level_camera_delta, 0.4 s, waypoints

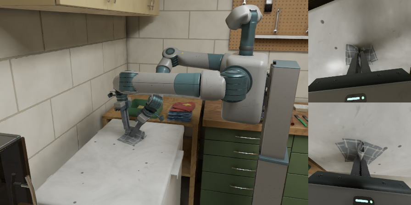R -121 637 1382, -50 84 20, -37 0 -93, 3. L -159 598 1399, 13 99 -5, 36 0 93, 11. Base. Camera 665, 0 30 95, 100 -1 0

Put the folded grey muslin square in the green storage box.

R500500500500500500502 L497491500500500500506 B500500500
